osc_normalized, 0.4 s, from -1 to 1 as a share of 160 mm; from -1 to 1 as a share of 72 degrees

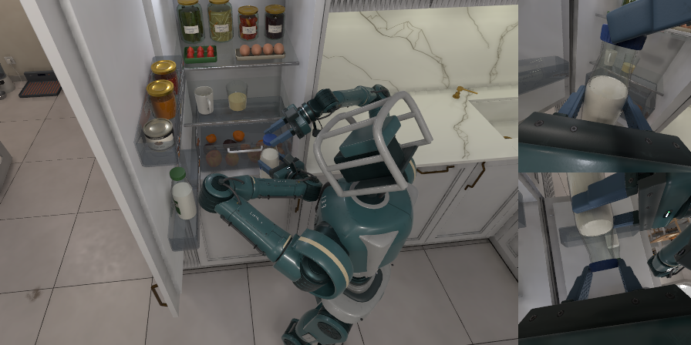R 392 -56 438, 47 74 -48, -84 54 1, 47. L 392 -53 340, 95 -27 -17, -28 -96 -1, 64. Camera -93 624 1145, 43 -54 -72, -78 -62 0

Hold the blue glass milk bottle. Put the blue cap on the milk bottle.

[0.002, 0.002, 0.000, -0.003, 0.005, 0.000, -0.12, 0.000, 0.000, 0.000, 0.000, 0.000, 0.000, 0.01]
